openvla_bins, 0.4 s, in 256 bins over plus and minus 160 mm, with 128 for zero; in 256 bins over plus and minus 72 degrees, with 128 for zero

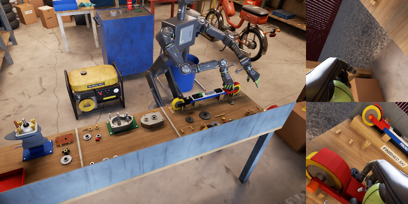R 603 -101 1731, 1 77 64, 41 58 -70, 23, tips 18 20 107, 18 71 108, 6 45 63, -10 43 56, -22 41 51. L 870 -161 1854, 34 57 74, -51 -55 66, 61, tips 15 5 125, 15 -98 126, 6 -43 75, -10 -40 66, -21 -39 60. Base. Camera 1089, 1 -77 -64

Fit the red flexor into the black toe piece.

127 95 101 128 128 128 76 128 128 128 128 130 128 128 127 134 128 127 133 128 127 133 109 77 115 128 128 128 85 129 117 116 129 140 115 128 128 128 128 128 128 128 128 128 128 128 128
